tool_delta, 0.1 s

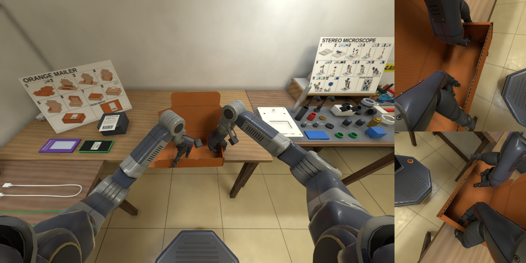R 111 568 385, 40 92 1, -92 40 -1, 0, tips 16 37 122, 16 57 122, 7 45 63, -10 42 56, -22 42 51. L -68 565 340, -26 90 -34, -50 -43 -75, 61, tips 16 11 124, 13 -88 128, 6 -43 73, -10 -40 65, -22 -39 58. Base. Head 0 48. Camera 1361, 0 74 67, 100 0 0

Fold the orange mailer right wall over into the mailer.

R500501496494500499500t504530485i505476487m500500500r500500500l501499501 L501499509497500501502t500498501i501490498m500500499r500500500l500500500 E501500
